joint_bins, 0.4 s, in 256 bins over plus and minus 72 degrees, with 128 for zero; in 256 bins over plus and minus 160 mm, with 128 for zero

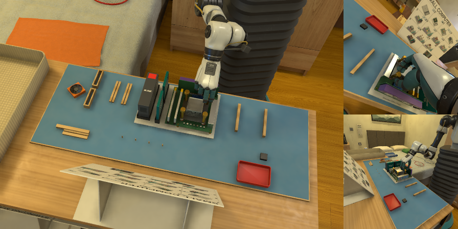R joints 3 10 113 -4 -82 22, 443 -311 99, -1 -1 -100, 94 -35 0, 24, tips 15 27 124, 24 66 125, 6 66 125, -10 40 66, -21 39 60. Torso joints 454. Base. Camera 1174 -599 1113, -54 12 -83, 14 99 5

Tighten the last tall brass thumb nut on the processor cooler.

129 161 124 203 138 67 65 128 128 128 128 128 128 128 128 128 128 128 128 128 128 128 128 128 128 128
